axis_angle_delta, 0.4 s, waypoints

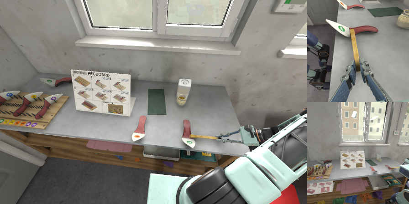R 379 -230 31, 15 74 -66, 97 2 23, 13. Base. Head 6 49. Camera -2 143 763, 66 7 -75, 10 -99 0

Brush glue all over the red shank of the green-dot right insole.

position: -0.1 0.7 0.3; gripper: 0.9
base: 0.0 0.0 0.0
head: -0.2 -0.1
